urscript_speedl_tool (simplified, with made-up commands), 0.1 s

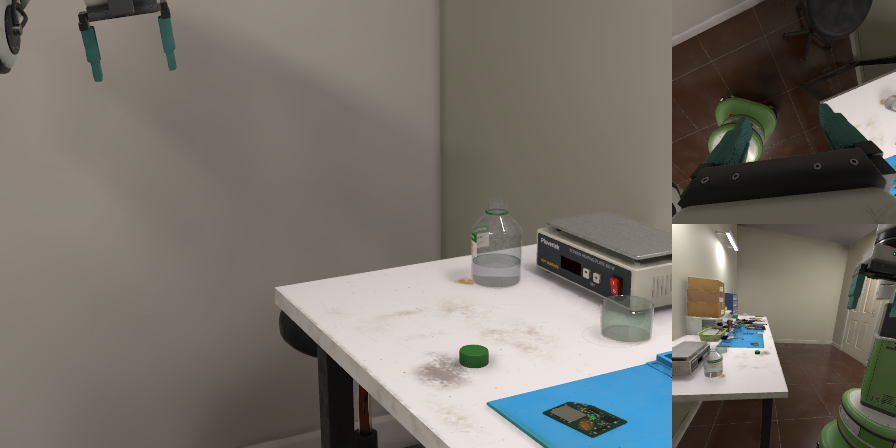R -293 123 1339, 8 99 12, 98 -10 17, 94. Camera 441, -1 26 96, 100 4 0

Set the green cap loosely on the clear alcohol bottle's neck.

speedl(in_tool([-0.001, 0.000, 0.000, 0.00, -0.01, 0.00]), a=5)
rq_move(103)
